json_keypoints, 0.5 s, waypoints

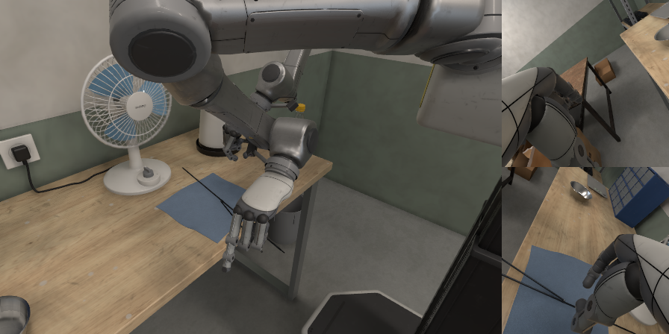R 498 214 145, 1 3 -100, 30 95 4, 8, tips 17 33 122, 18 68 124, 7 47 80, -11 44 71. L 269 458 142, -6 30 -95, 20 -93 -31, 73, tips 9 10 133, 16 -112 134, 6 -47 80, -11 -43 71. Camera 20 756 550, 54 -67 -51, -76 -65 4
{"right": {"points": [496.7, 209.7, 265.0, 494.4, 200.6, 144.6, 502.5, 227.0, 145.6], "thumb": [16.8, 33.4, 122.4], "index": [18.4, 67.7, 123.8], "middle": [7.1, 46.7, 80.2], "ring": [-10.6, 43.8, 70.8]}, "left": {"points": [276.2, 421.7, 256.1, 277.9, 414.6, 127.6, 259.6, 501.1, 156.2], "thumb": [8.8, 9.7, 133.0], "index": [16.4, -112.2, 134.3], "middle": [6.2, -46.6, 80.4], "ring": [-10.8, -43.4, 71.1]}}

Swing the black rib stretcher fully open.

{"done": true}
